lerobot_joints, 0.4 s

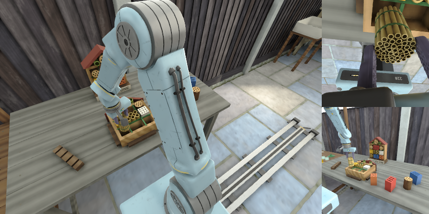R joints -2 23 13 122 -19 42 -10, 460 89 170, 0 0 -100, 34 -94 0, 47. Torso joints 529. Base. Camera 7 143 715, 57 -35 -74, -53 -85 0
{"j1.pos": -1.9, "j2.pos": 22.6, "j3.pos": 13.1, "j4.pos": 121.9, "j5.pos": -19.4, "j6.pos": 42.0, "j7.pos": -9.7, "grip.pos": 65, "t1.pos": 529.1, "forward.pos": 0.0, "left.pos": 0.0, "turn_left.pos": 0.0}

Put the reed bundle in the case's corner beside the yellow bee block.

{"j1.pos": -2.7, "j2.pos": 24.3, "j3.pos": 13.0, "j4.pos": 122.5, "j5.pos": -19.2, "j6.pos": 39.6, "j7.pos": -8.4, "grip.pos": 49, "t1.pos": 529.2, "forward.pos": 0.0, "left.pos": 0.2, "turn_left.pos": 0.0}
